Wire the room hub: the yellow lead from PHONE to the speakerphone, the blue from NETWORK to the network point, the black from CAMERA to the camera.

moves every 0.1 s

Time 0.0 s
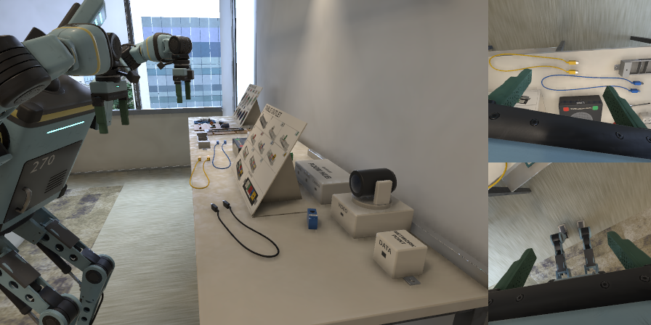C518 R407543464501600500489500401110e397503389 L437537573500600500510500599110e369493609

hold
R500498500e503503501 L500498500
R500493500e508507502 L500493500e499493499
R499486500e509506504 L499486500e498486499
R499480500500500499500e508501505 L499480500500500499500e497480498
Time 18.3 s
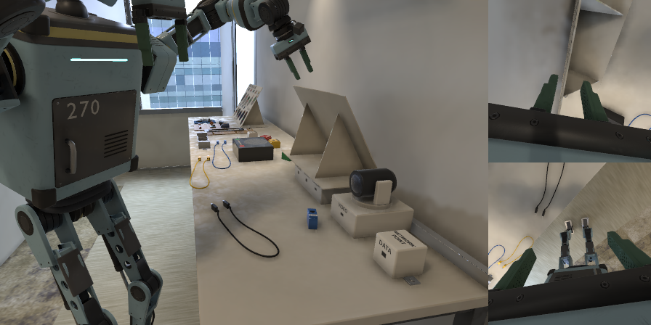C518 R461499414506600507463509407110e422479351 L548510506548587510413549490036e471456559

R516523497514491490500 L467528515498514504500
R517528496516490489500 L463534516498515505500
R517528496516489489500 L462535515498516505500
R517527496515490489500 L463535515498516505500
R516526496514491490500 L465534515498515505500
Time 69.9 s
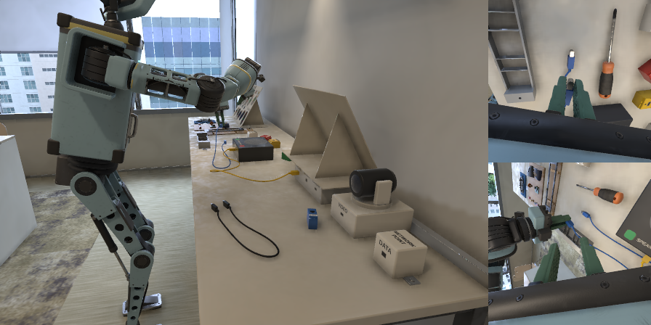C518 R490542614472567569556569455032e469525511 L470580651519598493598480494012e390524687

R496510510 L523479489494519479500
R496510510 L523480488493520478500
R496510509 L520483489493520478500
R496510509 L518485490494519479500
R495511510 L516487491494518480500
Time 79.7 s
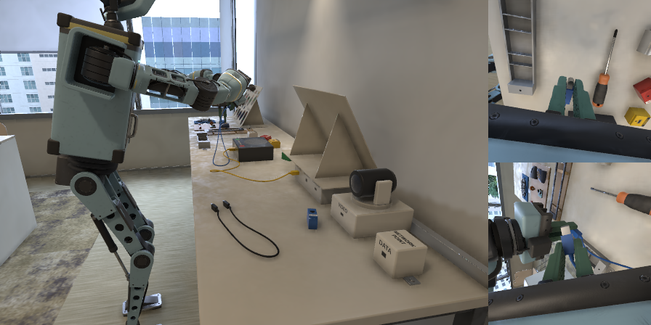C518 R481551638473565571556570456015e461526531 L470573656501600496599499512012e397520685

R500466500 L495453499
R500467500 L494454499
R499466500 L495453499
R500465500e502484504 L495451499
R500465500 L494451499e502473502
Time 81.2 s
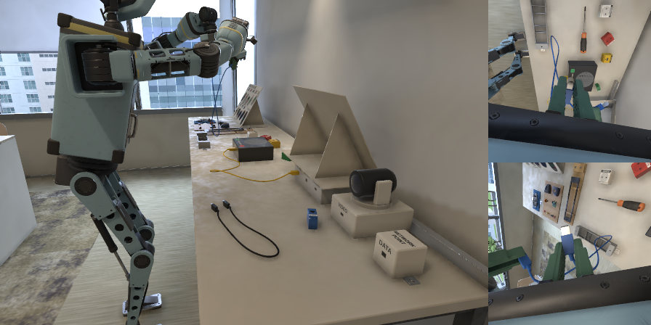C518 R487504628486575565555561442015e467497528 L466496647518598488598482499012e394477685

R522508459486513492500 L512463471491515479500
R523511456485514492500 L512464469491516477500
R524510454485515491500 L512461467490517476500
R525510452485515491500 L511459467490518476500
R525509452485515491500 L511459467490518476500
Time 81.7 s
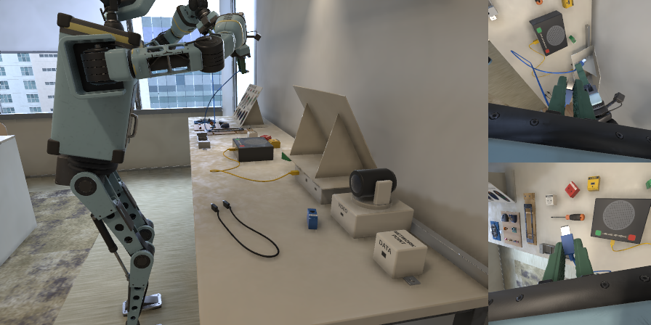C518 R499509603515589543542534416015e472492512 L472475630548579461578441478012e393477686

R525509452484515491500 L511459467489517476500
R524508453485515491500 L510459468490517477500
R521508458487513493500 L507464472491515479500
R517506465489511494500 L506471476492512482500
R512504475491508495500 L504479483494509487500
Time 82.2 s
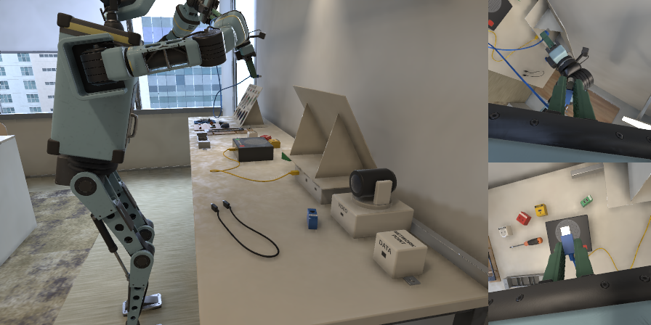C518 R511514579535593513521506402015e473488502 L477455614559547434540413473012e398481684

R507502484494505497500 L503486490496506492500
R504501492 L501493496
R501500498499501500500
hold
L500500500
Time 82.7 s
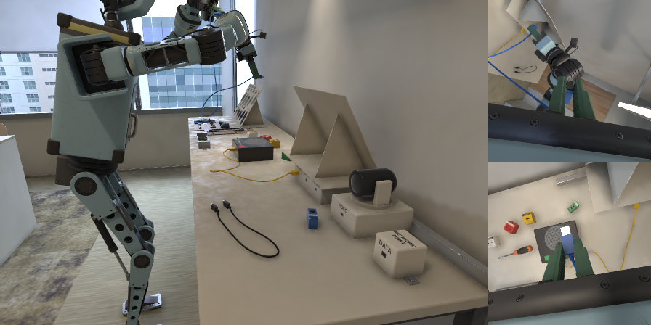C518 R513514575538592506517500401015e473487501 L477451611558541430533409474012e400482683

hold
hold
B500499500
B500496500
B499492500
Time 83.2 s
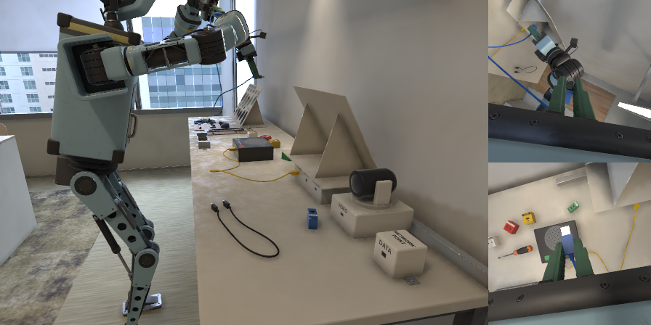C518 R513514575538592506517500401015e473487500 L477451611558541430533409475012e400482682

B499488500
B499485500
B499481500
B499477500
B498474500
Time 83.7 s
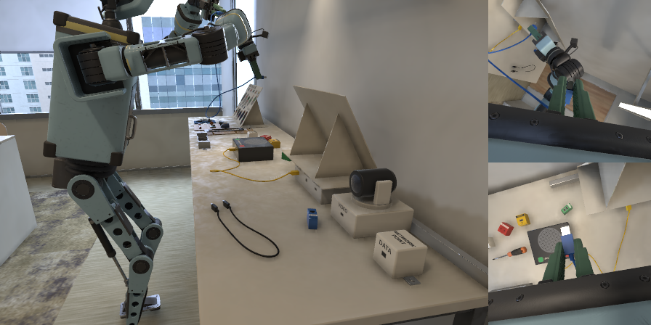C518 R515514566538592506517500401015e475487491 L479451602558541430533409475012e402482674

B498472500
B498469500
B498467501
B498465501
B497463500
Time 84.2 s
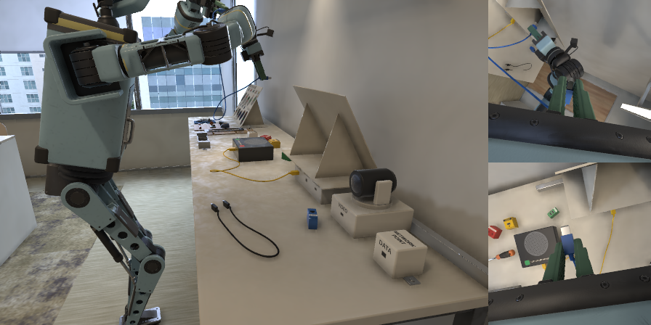C518 R519514549538592506517500401015e479487475 L483451585558541430533409475012e405482657

R500500499 B497462500
B497462500
B498462500
B498462500
B498463500
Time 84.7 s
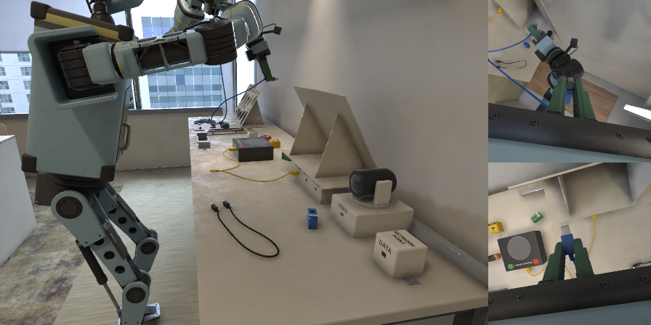C518 R523514528538592506517500401015e483487454 L487451564558541430533409474012e410482636

B497464500
B497466500
B498468501
B498470501
B498472500
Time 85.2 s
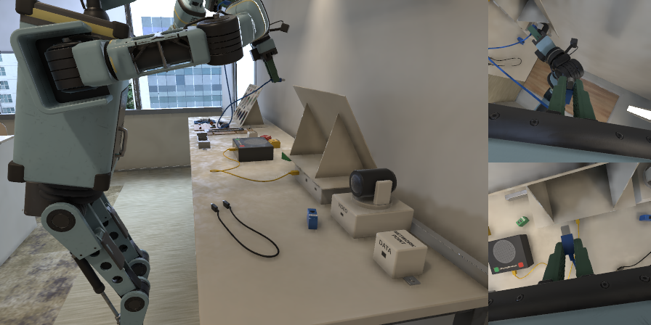C518 R527514511538592506517500401015e487487436 L491451546559541430533409474012e413482618

B499475500
B499478500
B499482500
B499486500
B499490500
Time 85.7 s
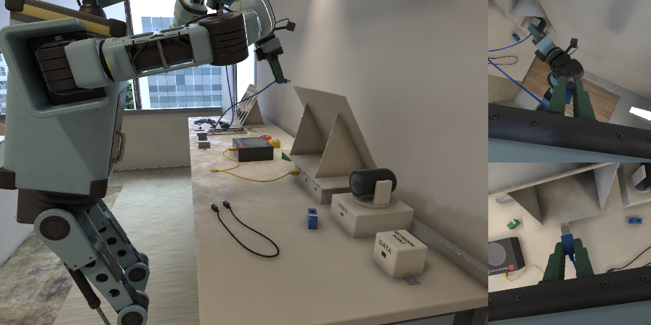C518 R529514499538592506517500401015e489487425 L493451535558541430533409474012e416482607

B499494500
hold
hold
hold
hold
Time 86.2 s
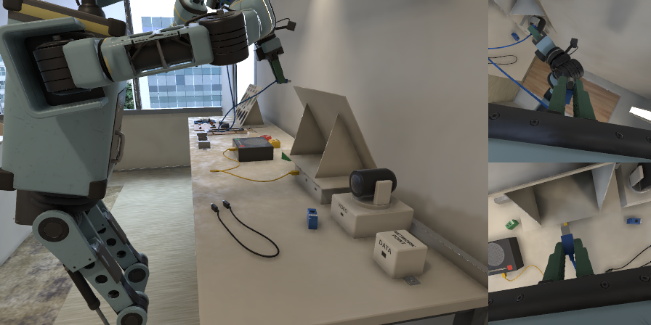C518 R529514498538592506517500401015e489487424 L493451534559541430533409475012e416482606

hold
hold
hold
hold
hold
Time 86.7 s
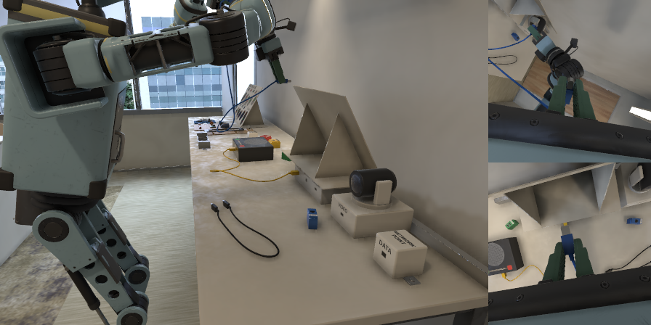C518 R529514498538592506517500401015e489487424 L493451534558541430533409475012e416482606

hold
hold
hold
hold
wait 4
R501505499 L502505497
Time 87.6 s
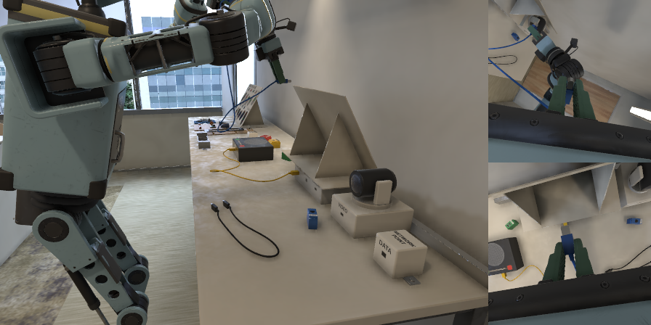C518 R529514498538592506517500401015e489487424 L493451534558541430533409474012e416482606

R502512496 L504511493
R504524493 L507520488
R506532491 L510527483
R508540488 L513535479
R508544487 L514539476e508514498
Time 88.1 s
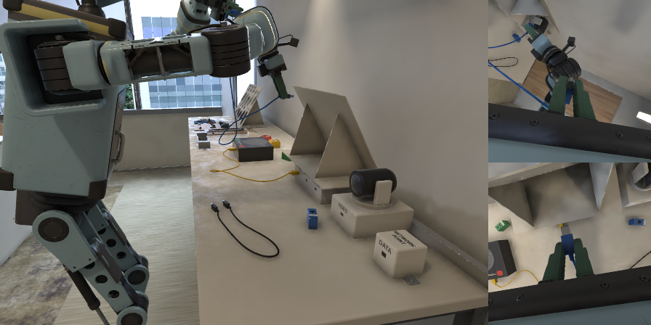C518 R532528494538592506517500401015e491495418 L498463527559541430533409475012e419487605

R509547486 L515541475e509514496
R508546487 L514539476e510514495
R508543488 L513538477
R507545487 L514539478
R508543487 L514537477
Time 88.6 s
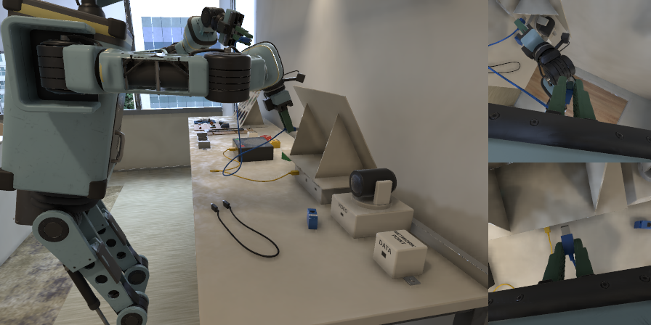C518 R536553487538592506517500401015e491508411 L506485514558541430533409474012e425495602

R508545486 L514538476
R508546487501501500500 L514540475e514515489
R508545487 L514540476500501500500e514515488
R508541488 L513536479e513515487
R507536489 L512531482
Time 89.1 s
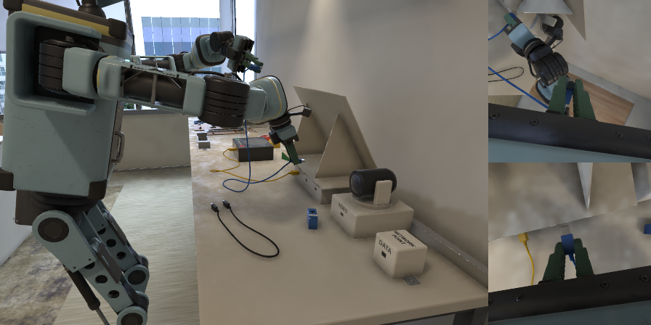C518 R541577480538592506516500401015e489519406 L513506501558541429533409474012e432504596

R504526492 L508523486
R502517495 L504515491
R501506498 L502506497
R500502499
L500500500
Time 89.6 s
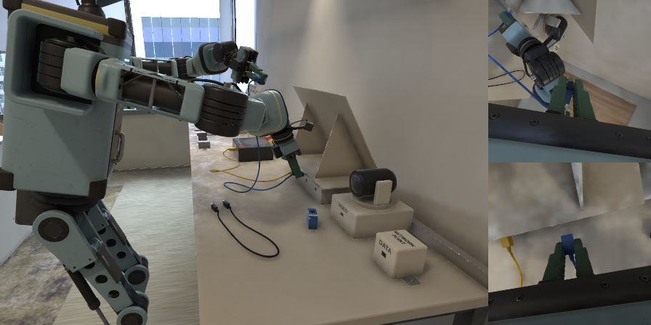C518 R542585477538592507516500401015e488523406 L516513496558541430533409474012e435508593

hold
hold
hold
hold
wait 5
R499502505
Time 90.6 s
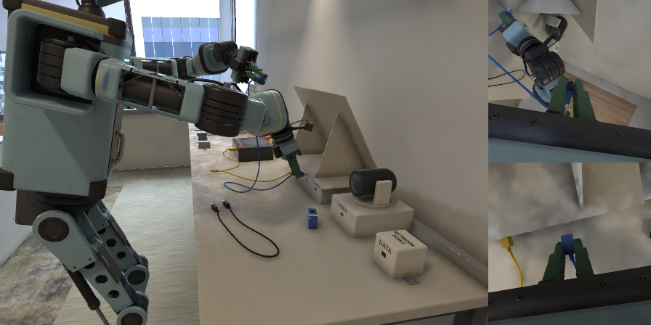C518 R542585478538592507516500401015e488523406 L516513496558541430533409474012e435507593

R498505510
R496510517500499500500
R495514523500498500500
R495518523
R497519520501499499500
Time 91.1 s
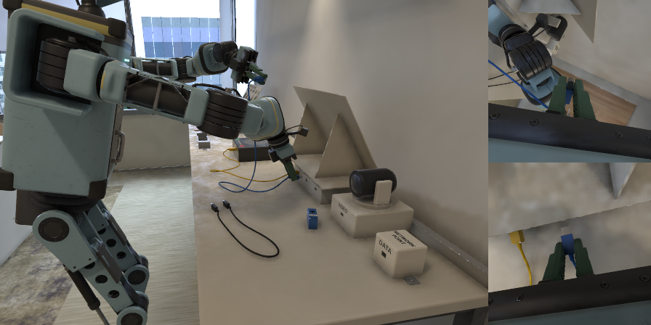C518 R540593488538592507518500402015e487526415 L516513496558541430533409474012e435507593

R498515513
R499509507
hold
R500502500
hold
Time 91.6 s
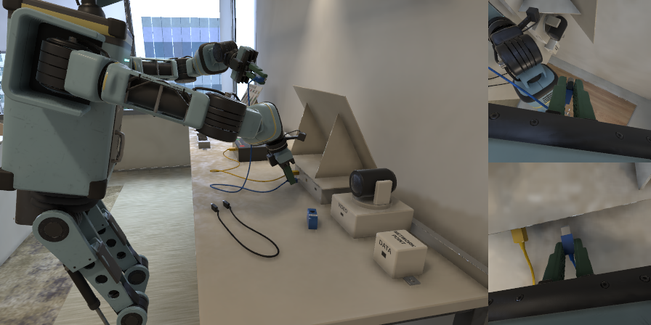C518 R540596491538592508518501402015e486529419 L516513496558541430533409474012e435507593

hold
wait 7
R501500499
R503499498
R505499497499501500500
R505499497
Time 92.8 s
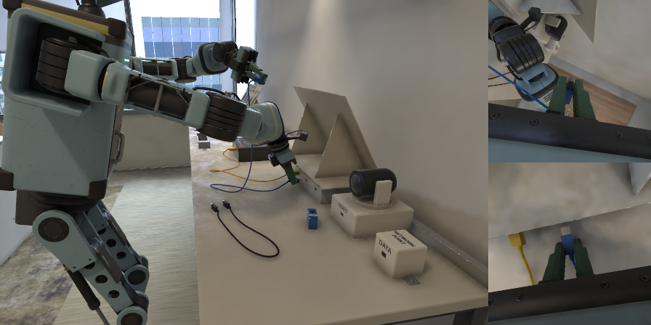C518 R542596490538592507518500402015e487528419 L516513496558541430533409474012e435507593

R504499497500501499500
R505499498
R506500499
R506500501
R505500502
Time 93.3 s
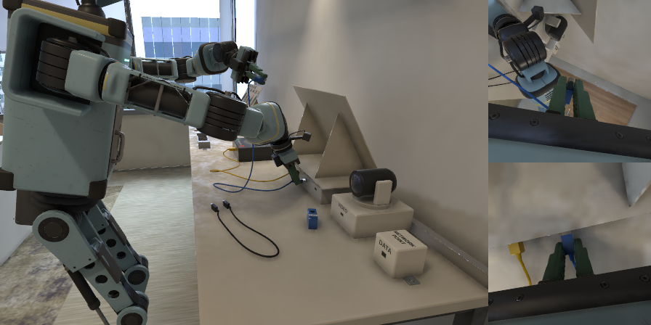C518 R545596489539592507517500401015e487528419 L516513496558541430533409474012e435507593

R505500501
R506499501
R506499501
R507500501
R508500501
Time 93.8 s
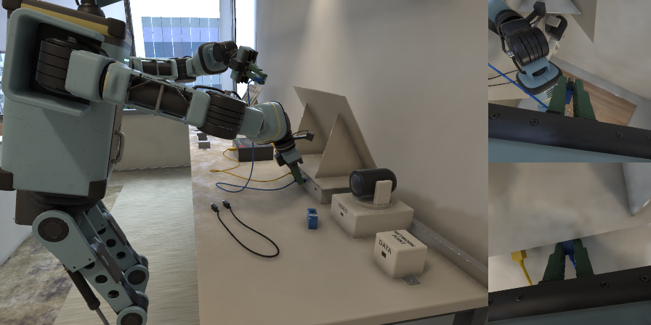C518 R547596490539592507517500401015e486528422 L515513496558541430533409474012e435507593

R508500501
R509500501
R511500501
R513500502
R510500501
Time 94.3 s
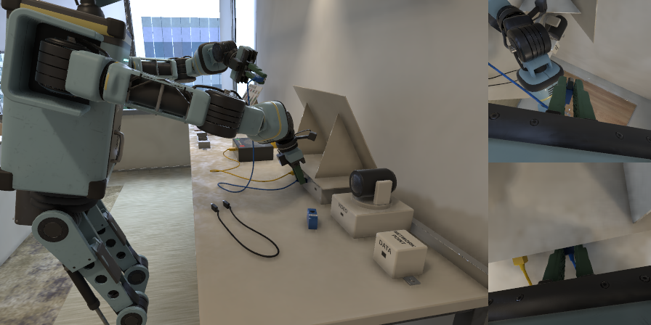C518 R548596490538592507517500401015e486528424 L515513496558541430532409474012e435507593

hold
hold
hold
R505500500
R500501499
R499500499
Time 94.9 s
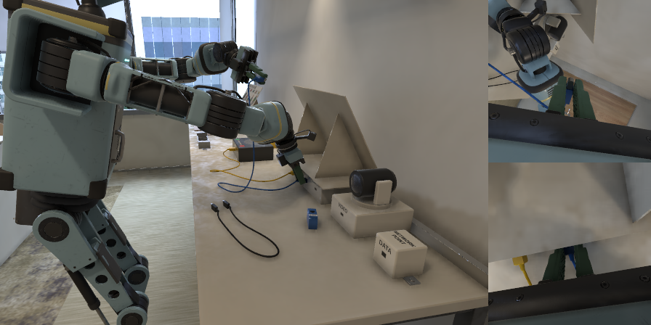C518 R548596490539592507517500401015e487528423 L516513496558541430533409474012e435507593

hold
R499500500
hold
hold
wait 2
R499500499500500500517
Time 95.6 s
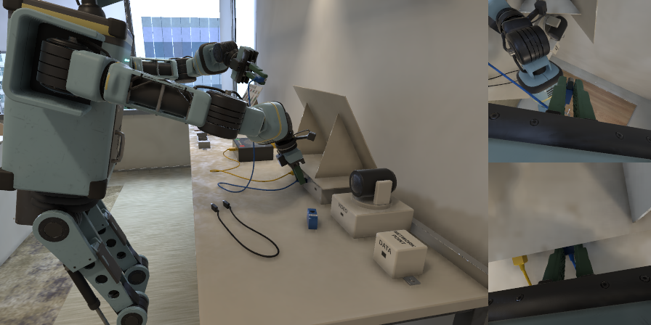C518 R548596490540592507517500401015e487528422 L516513496558541430533409474012e435507593

hold
hold
hold
hold
R498497500
R496492499
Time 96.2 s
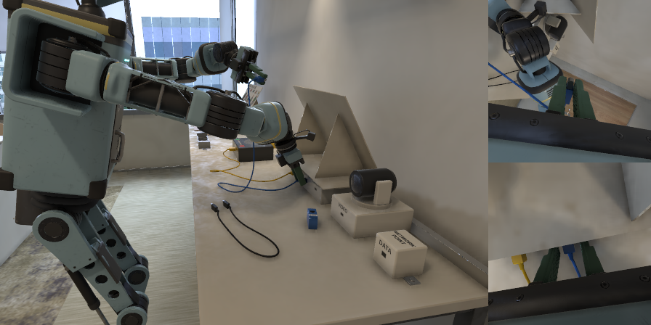C518 R548595490539592507517500401032e487528422 L516513496558541430533409474012e435508593

R494484498
R493477495
R494470490
R495465485 L500501499
R495462480501499501500 L502505496
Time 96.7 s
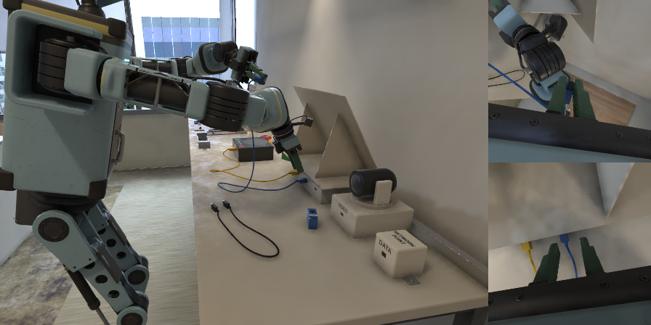C518 R544582485540591507517501401032e489521413 L516513496558541430533409474012e435508593

R495462475502496502500 L504511492
R492462471505493502500 L508520484
R488463468508490503500 L512528477
R485464466509487504500 L514535471
R483464465510486505500 L516538469
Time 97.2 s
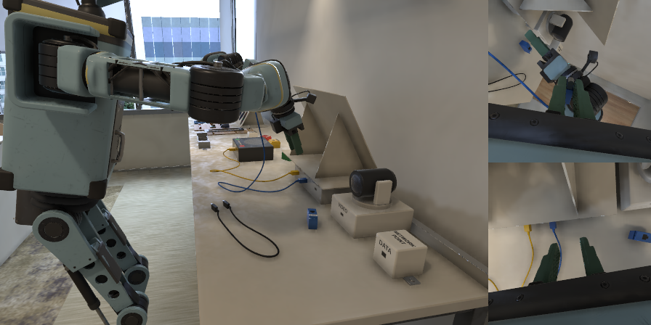C518 R539561470534591523531512406032e485513388 L520526486558541429533409474012e440514585

R482464466511485505500 L517540468499499500500
R482463466512485505500 L516540468
R482463466512485505500 L516541468
R483465467511485505500 L516539469
R485474474509487504500 L514533474
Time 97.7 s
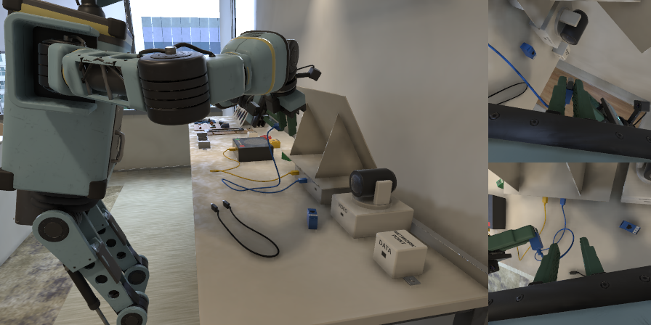C518 R528541451517586548554533422032e473508365 L529547468558541429533409475012e447526566

R489485483507490503500 L511526480
R494499495505494502500 L507517487
R498511505503496502500 L504510493
R500518511 L502504497
R501519513
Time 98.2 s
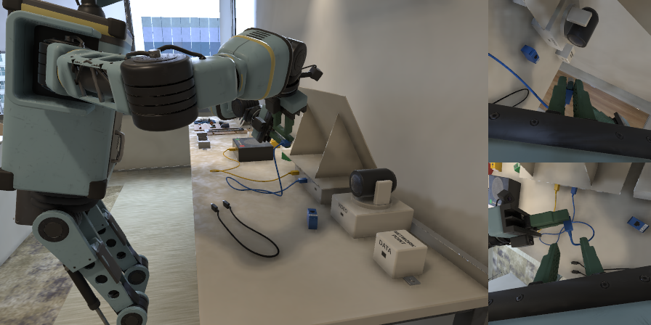C518 R525542449508582556561541432032e470510362 L532556462558541430533409475012e449530558

R501515511
R501510507
hold
R500501501
R500500500
hold
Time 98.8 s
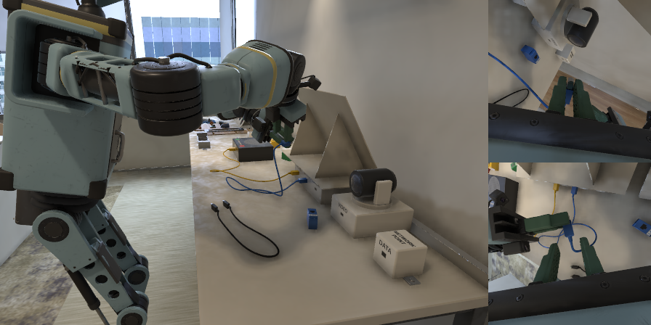C518 R525547453508582556560541432032e472512364 L532556462558541430533409475012e449530558

R500501500
R502502502501500499500
R503505505
R504509509501500499500
R505513511501500499500
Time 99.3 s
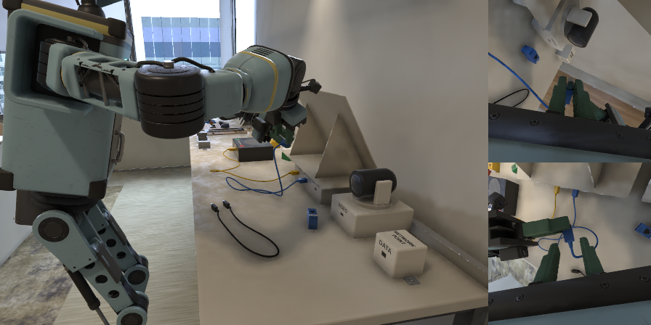C518 R527550455509581557561541432032e472513365 L532556462558541430533409475012e449530558

R504514511501500499500
R502512509
R501509507
R500507505
R500504503
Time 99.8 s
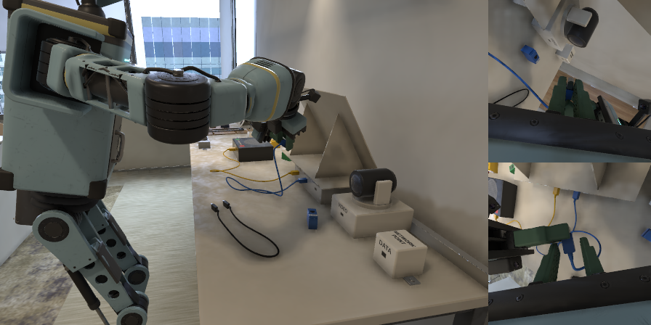C518 R528555459509581558561541433032e474516368 L532556462558541430533409475012e449530558

hold
hold
R500500500500500500468
hold
hold
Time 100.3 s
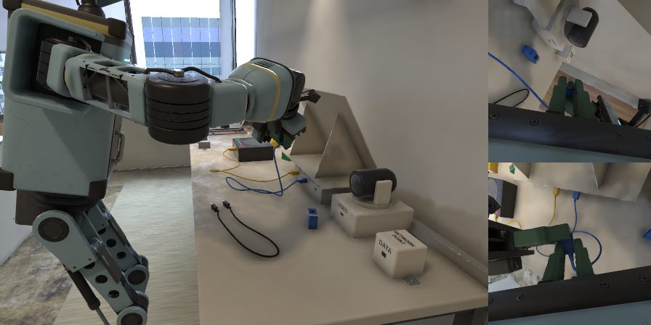C518 R528555460509581558561541433015e474516368 L532556462558541430533409475012e449530558

hold
hold
hold
L500500501500500500518
hold
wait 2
